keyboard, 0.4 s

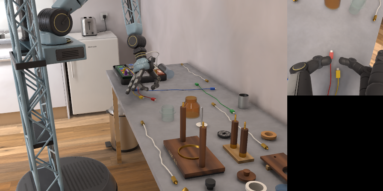R 17 539 1609, 24 86 -46, -81 -9 -58, 20, tips 0 -22 158, 30 125 157, 0 21 160, -30 125 157. Base. Camera 599, -1 33 94, 100 3 0

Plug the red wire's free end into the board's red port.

> d1 f19 w10 q1
